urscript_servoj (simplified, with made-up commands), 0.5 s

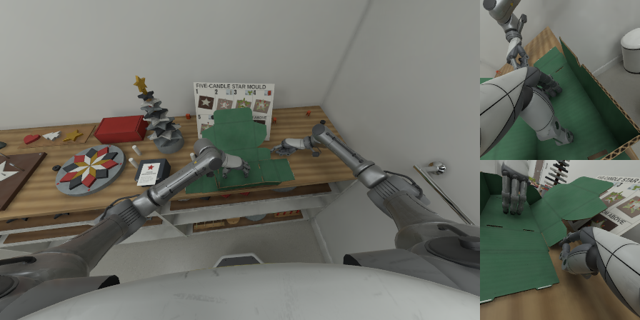R joints 29 43 -30 75 99 -58 -51, 637 -267 1, -7 33 -94, 53 81 24, 0, tips 27 86 102, 28 116 132, 5 43 70, -10 41 63. L joints 30 22 -48 102 53 -68 -26, 529 -15 18, 2 -1 -100, -10 100 -1, 82, tips 11 -2 134, 25 -101 136, 7 -100 135, -11 -102 131. Torso joints 842. Base. Head -4 53. Camera 125 -6 692, 59 -4 -80, -8 -100 0
right: servoj([0.5140, 0.7435, -0.5262, 1.3057, 1.7280, -1.0099, -0.8943])
right: rq_move(255)
right: set_thumb([0.027, 0.086, 0.102])
right: set_index([0.028, 0.116, 0.132])
right: set_middle([0.005, 0.043, 0.070])
right: set_ring([-0.010, 0.041, 0.063])
left: servoj([0.5298, 0.3874, -0.8399, 1.7866, 0.9302, -1.1842, -0.4531])
left: rq_move(52)
left: set_thumb([0.011, -0.002, 0.134])
left: set_index([0.025, -0.101, 0.136])
left: set_middle([0.007, -0.100, 0.135])
left: set_ring([-0.011, -0.102, 0.131])
set_torso([0.842])
set_base([0.000, 0.000, 0.0000])
set_head([-0.0755, 0.9317])

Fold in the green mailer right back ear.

right: servoj([0.2986, 0.8601, -0.5722, 1.7204, 1.4387, -0.6924, -0.4713])
right: set_index([0.033, 0.121, 0.130])
right: set_middle([0.006, 0.043, 0.069])
right: set_ring([-0.011, 0.040, 0.063])
left: servoj([0.5273, 0.3789, -0.8485, 1.7533, 0.9273, -1.1765, -0.4600])
left: rq_move(42)
left: set_thumb([0.011, -0.004, 0.134])
left: set_index([0.025, -0.100, 0.136])
left: set_middle([0.004, -0.113, 0.136])
set_torso([0.841])
set_base([0.000, 0.000, 0.0009])
set_head([-0.0738, 0.9308])
